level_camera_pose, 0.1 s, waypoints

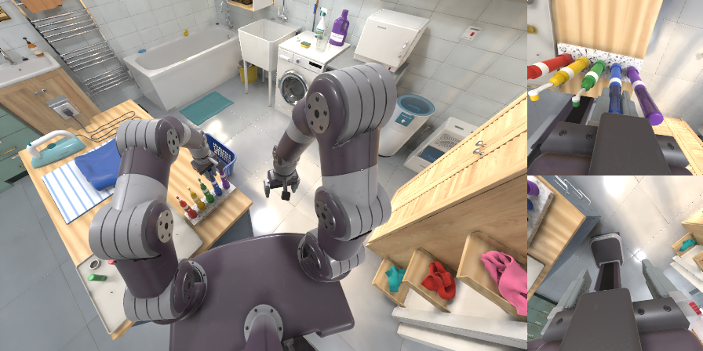R 64 618 328, 0 100 0, 98 0 21, 94. L -237 682 442, 0 100 0, 66 1 75, 23. Base. Camera 890, 0 84 54, 100 0 0
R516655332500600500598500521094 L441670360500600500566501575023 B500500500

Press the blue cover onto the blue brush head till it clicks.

L441670360501600499566500575000
